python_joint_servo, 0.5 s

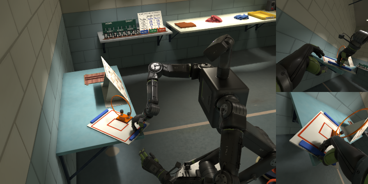R joints 93 16 -117 100 55 -86 130, 496 -81 733, 3 0 -100, 80 -61 3, 14, tips 16 30 124, 25 59 126, 8 60 125, -10 43 56, -22 42 51. L joints 24 50 -64 85 32 47 70, 454 135 745, 19 -97 -14, -78 -6 -62, 39, tips 15 -20 124, 24 -74 125, 7 -74 125, -10 -41 66, -21 -39 59. Torso joints 290. Base. Camera 503 1108 1724, -2 -86 -51, -100 5 -6
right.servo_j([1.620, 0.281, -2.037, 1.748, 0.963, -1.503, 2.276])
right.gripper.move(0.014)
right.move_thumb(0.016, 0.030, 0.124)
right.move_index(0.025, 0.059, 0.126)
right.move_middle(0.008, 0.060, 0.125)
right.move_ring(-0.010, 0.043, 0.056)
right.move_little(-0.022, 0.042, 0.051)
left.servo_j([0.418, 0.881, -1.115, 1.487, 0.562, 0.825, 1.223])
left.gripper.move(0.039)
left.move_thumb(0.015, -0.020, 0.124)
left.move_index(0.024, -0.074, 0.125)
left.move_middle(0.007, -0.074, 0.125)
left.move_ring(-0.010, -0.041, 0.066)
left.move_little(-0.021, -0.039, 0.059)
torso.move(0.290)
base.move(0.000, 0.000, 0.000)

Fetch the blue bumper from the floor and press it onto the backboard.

right.servo_j([1.587, 0.274, -2.052, 1.728, 0.937, -1.486, 2.283])
right.gripper.move(0.000)
right.move_thumb(0.020, 0.071, 0.104)
right.move_index(0.020, 0.036, 0.116)
right.move_middle(0.005, 0.042, 0.116)
right.move_ring(-0.011, 0.043, 0.056)
left.servo_j([0.420, 0.879, -1.116, 1.486, 0.562, 0.823, 1.225])
left.gripper.move(0.038)
left.move_ring(-0.010, -0.041, 0.065)
